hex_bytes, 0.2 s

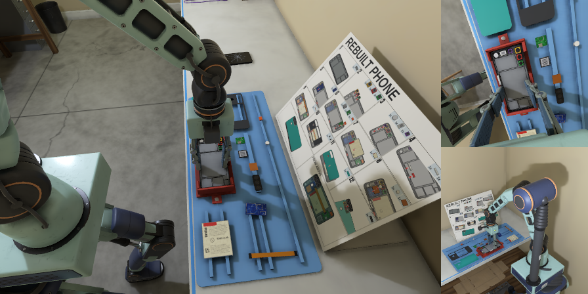R -40 536 391, -4 100 0, 99 4 11, 54. Camera 578, -2 78 63, 100 3 0

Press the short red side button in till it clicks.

80080783B8008008009AE
